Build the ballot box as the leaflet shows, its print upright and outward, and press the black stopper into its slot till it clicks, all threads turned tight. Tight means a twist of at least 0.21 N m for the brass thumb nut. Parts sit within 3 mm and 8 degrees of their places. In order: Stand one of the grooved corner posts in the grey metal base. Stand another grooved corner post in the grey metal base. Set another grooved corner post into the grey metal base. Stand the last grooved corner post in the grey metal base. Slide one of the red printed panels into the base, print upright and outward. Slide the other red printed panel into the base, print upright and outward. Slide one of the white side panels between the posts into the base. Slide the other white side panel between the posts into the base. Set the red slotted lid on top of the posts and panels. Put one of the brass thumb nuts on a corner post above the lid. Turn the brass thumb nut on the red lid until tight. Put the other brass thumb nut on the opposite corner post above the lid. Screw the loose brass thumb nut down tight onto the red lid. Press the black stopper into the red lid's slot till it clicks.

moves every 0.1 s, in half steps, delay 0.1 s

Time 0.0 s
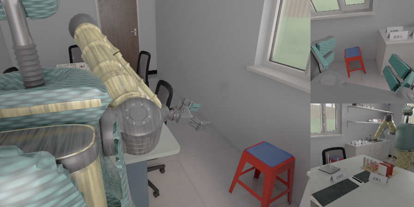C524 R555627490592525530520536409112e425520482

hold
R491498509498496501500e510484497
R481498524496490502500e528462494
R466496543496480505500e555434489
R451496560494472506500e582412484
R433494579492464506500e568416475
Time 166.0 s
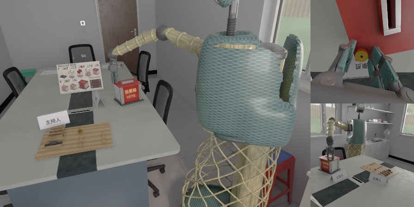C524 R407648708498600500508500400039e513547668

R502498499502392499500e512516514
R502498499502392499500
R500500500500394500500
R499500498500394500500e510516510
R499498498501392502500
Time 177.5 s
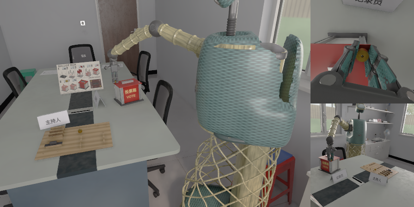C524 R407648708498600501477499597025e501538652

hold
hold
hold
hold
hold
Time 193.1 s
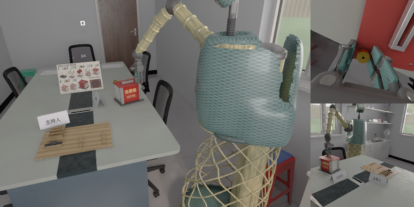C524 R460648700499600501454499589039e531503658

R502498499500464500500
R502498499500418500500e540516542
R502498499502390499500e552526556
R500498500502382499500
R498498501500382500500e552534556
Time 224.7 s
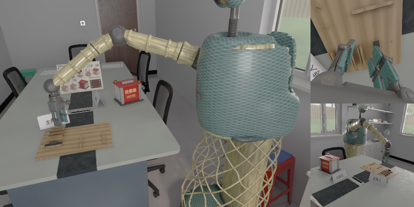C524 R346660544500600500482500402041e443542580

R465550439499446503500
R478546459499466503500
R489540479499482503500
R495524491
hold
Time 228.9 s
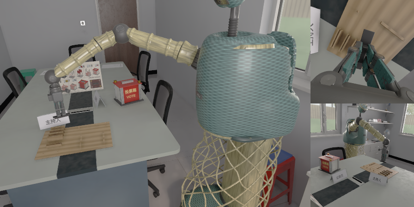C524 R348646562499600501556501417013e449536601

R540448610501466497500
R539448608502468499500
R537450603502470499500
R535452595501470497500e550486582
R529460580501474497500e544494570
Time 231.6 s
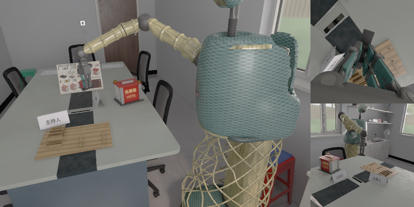C524 R377628634500600501576501435013e492527654

B500500427
B500500428
B500500431
B500500439
B500500449
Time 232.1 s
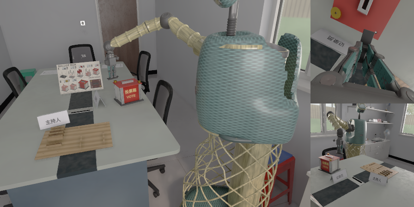C524 R413628684500600501558501419013e524527673

B500500462
R497498495 B500500477
R496498493
R494500492
hold
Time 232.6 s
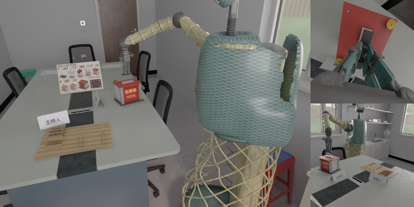C524 R434628704500600501548501412013e543527681

hold
hold
hold
hold
hold
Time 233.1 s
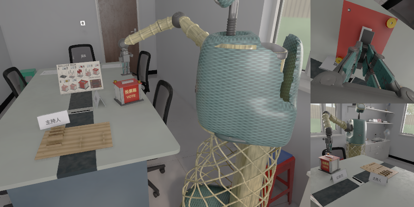C524 R434628704500600501548501412013e543527681

hold
hold
R500510500
R501520497501498497500
R501526497
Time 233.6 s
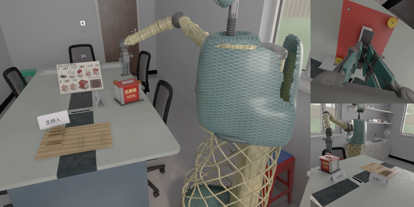C524 R433629704500600501548501412013e543527681

R499526498
R502526499
R502526499
R499522498
R499516498
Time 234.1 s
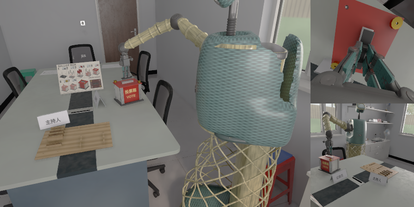C524 R433637704501600501549500413013e540530681

R501508497
hold
hold
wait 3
R502498499
R503498501
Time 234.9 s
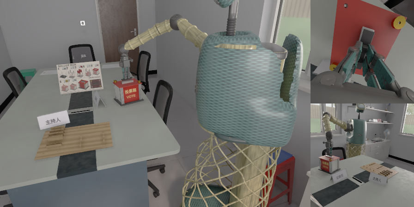C524 R433639704501600501549501413013e539531681

hold
hold
hold
R498504496
R498510496
R498512496
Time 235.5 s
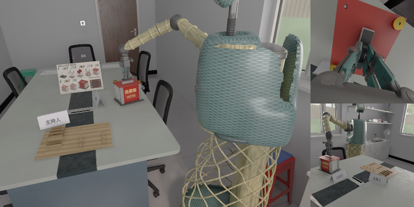C524 R434639704501600501549501413013e539531681

R499510498
R500510500
R500510500
hold
R501500497
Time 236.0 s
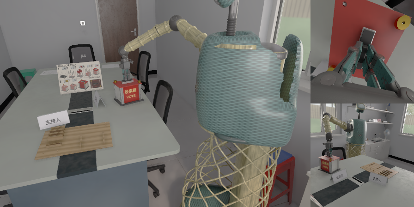C524 R433642704501600501549501413013e538532681

hold
hold
R501504497e506510506
R501512497e503512505
R502516499e499510503
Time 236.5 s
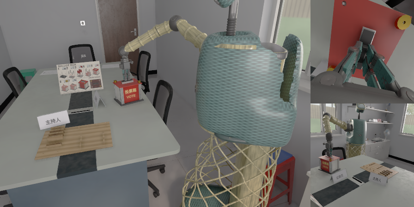C524 R433643704501600502549501413013e538533681

R501520497500500500500e496508500
R501528497
R502532499
R502534499
hold
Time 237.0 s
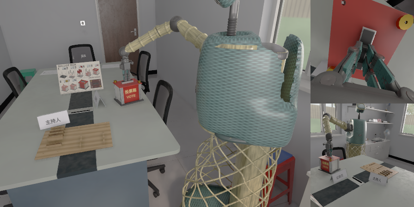C524 R433644704500600501549501413013e539534682

hold
R501522497
R501514497
R501506497
R501500497
R501498497
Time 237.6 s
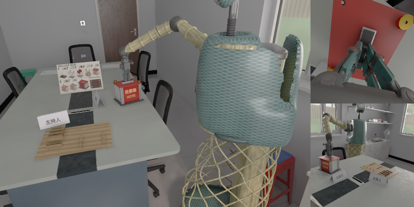C524 R433644704500600501549501413013e539533681

R500496496
hold
hold
R500496496501498497514
hold
hold
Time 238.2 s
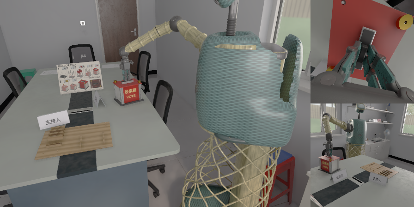C524 R433644704501600501549501413026e539533681

R500500500500500500500
R500500500500500500513
hold
hold
hold
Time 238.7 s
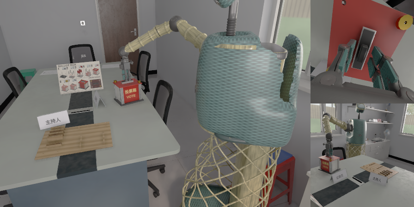C524 R433643704501600501549501413040e538533681

R502494499
R502488499
R501474497
R503456494500500500503
R513438486500500500515
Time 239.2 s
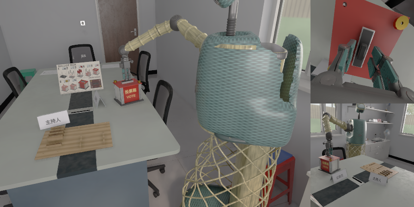C524 R434640704501600501549501413040e539532681

R528426476e546460505
R537426471500500500511e554460508
R537436471e548466506
R528454476499500498504e538474503
R518472483e523484501
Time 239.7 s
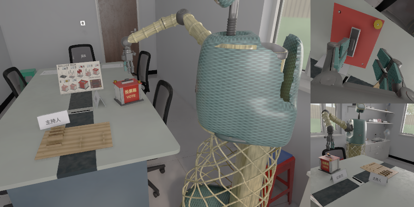C524 R442621697500600501549501413070e552521682

R510486493e512492501
R505494497e504498500
hold
hold
hold
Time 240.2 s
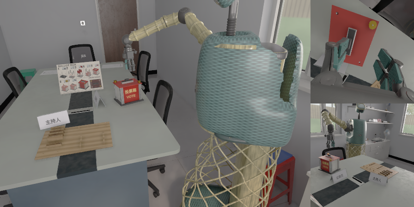C524 R443620696501600501549500413070e554520682

hold
hold
hold
hold
hold
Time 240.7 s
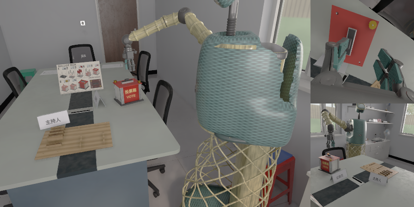C524 R443620696501600501549500413070e554520682

hold
hold
hold
hold
hold
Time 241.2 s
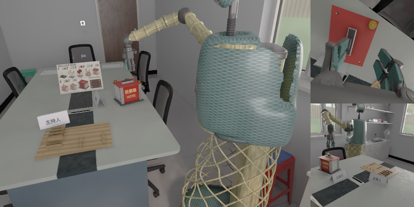C524 R443620696501600501549500413070e554520682

done
